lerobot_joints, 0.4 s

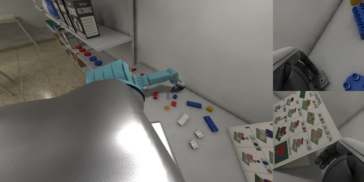R joints 90 77 -80 125 -111 61 -145, 469 -300 238, 0 0 -100, 96 29 0, 51, tips 15 14 124, 21 80 125, 4 79 125. L joints 23 43 -5 71 47 -51 -7, 532 502 -2, 0 -1 -100, -100 -7 0, 27, tips 16 -18 106, 16 -75 107, 6 -44 74. Torso joints 291. Base. Head 78 49. Camera 91 76 584, 14 65 -75, 98 -21 0
{"right_j1.pos": 89.7, "right_j2.pos": 77.4, "right_j3.pos": -80.1, "right_j4.pos": 124.6, "right_j5.pos": -110.7, "right_j6.pos": 61.0, "right_j7.pos": -144.9, "right_grip.pos": 53, "right_thumb_x.pos": 14.7, "right_thumb_y.pos": 13.8, "right_thumb_z.pos": 124.5, "right_index_x.pos": 20.9, "right_index_y.pos": 79.7, "right_index_z.pos": 125.3, "right_middle_x.pos": 4.2, "right_middle_y.pos": 79.1, "right_middle_z.pos": 125.3, "left_j1.pos": 23.3, "left_j2.pos": 43.3, "left_j3.pos": -5.0, "left_j4.pos": 70.9, "left_j5.pos": 47.3, "left_j6.pos": -51.2, "left_j7.pos": -6.6, "left_grip.pos": 28, "left_thumb_x.pos": 15.9, "left_thumb_y.pos": -17.9, "left_thumb_z.pos": 106.5, "left_index_x.pos": 16.2, "left_index_y.pos": -75.4, "left_index_z.pos": 107.5, "left_middle_x.pos": 6.2, "left_middle_y.pos": -43.8, "left_middle_z.pos": 74.4, "t1.pos": 291.1, "forward.pos": 0.0, "left.pos": 0.0, "turn_left.pos": 0.0, "pan.pos": 77.9, "tilt.pos": 48.6}

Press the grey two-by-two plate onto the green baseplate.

{"right_j1.pos": 89.7, "right_j2.pos": 77.4, "right_j3.pos": -80.1, "right_j4.pos": 124.6, "right_j5.pos": -110.7, "right_j6.pos": 61.0, "right_j7.pos": -144.9, "right_grip.pos": 53, "right_thumb_x.pos": 14.6, "right_thumb_y.pos": 13.0, "right_thumb_z.pos": 124.0, "right_index_x.pos": 20.9, "right_index_y.pos": 80.2, "right_index_z.pos": 125.4, "right_middle_x.pos": 4.2, "right_middle_y.pos": 79.3, "right_middle_z.pos": 125.3, "left_j1.pos": 23.6, "left_j2.pos": 43.3, "left_j3.pos": -5.1, "left_j4.pos": 71.0, "left_j5.pos": 47.3, "left_j6.pos": -51.5, "left_j7.pos": -6.5, "left_grip.pos": 23, "left_thumb_x.pos": 16.9, "left_thumb_y.pos": -22.9, "left_thumb_z.pos": 106.4, "left_index_x.pos": 17.2, "left_index_y.pos": -70.4, "left_index_z.pos": 107.5, "left_middle_x.pos": 6.2, "left_middle_y.pos": -43.8, "left_middle_z.pos": 74.6, "t1.pos": 291.1, "forward.pos": 0.0, "left.pos": 0.1, "turn_left.pos": 0.0, "pan.pos": 77.9, "tilt.pos": 48.6}
